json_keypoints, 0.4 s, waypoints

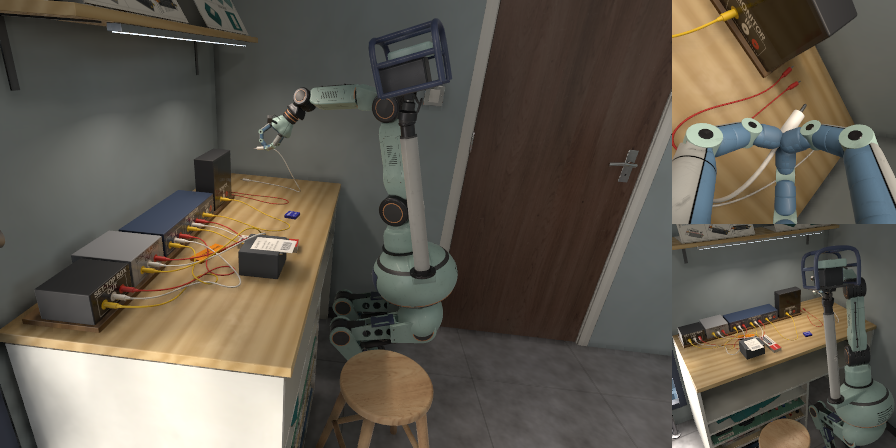R 537 -123 215, 63 7 -78, 39 -89 24, 0, tips 0 -10 133, 4 2 130, -8 6 134. Base. Camera 155 1435 569, 4 -92 -39, -99 -7 7
{"arm": {"points": [461.5, -130.8, 308.4, 532.6, -113.8, 212.7, 540.5, -132.0, 217.5], "thumb": [0.0, -10.0, 133.4], "index": [4.4, 2.2, 130.5], "middle": [-7.6, 6.1, 134.1]}, "base": [0.0, 0.0, 0.000]}

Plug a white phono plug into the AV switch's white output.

{"arm": {"points": [459.7, -34.4, 302.8, 533.3, -16.6, 209.2, 540.5, -34.7, 213.5], "thumb": [0.0, 1.1, 125.3], "index": [-5.6, -3.8, 122.5], "middle": [6.3, -3.9, 121.0]}, "base": [-0.5, -0.2, 0.000]}
